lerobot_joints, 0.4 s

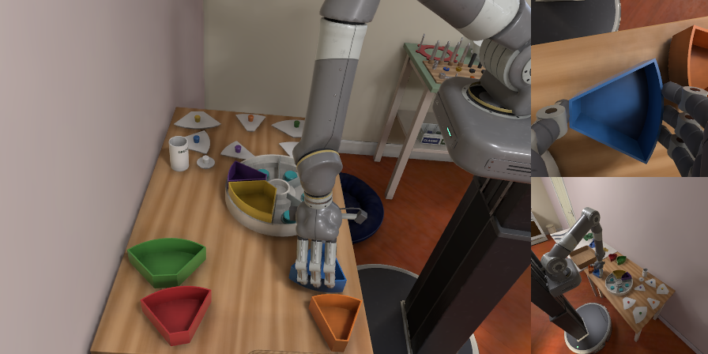R joints -14 56 12 121 -5 14 -64, 374 209 53, -20 11 -97, 12 99 9, 104, tips 0 -67 176, 30 58 178, 0 61 178, -30 57 178. Torso joints 917. Camera 493 829 812, 4 -76 -65, -99 -13 9
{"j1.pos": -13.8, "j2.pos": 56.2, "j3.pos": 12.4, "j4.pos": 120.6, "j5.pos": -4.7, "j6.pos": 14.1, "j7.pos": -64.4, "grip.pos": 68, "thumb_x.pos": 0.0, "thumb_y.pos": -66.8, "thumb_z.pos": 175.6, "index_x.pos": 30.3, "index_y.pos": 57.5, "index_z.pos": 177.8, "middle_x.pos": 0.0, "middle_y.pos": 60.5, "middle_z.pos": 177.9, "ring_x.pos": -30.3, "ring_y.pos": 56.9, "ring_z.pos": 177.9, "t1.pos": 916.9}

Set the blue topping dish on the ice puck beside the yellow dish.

{"j1.pos": -9.7, "j2.pos": 49.7, "j3.pos": 13.4, "j4.pos": 122.8, "j5.pos": -9.4, "j6.pos": 20.6, "j7.pos": -70.2, "grip.pos": 58, "thumb_x.pos": 0.0, "thumb_y.pos": -54.7, "thumb_z.pos": 176.3, "index_x.pos": 30.3, "index_y.pos": 50.2, "index_z.pos": 177.8, "middle_x.pos": 0.0, "middle_y.pos": 54.1, "middle_z.pos": 178.1, "ring_x.pos": -30.3, "ring_y.pos": 50.5, "ring_z.pos": 177.9, "t1.pos": 917.0}
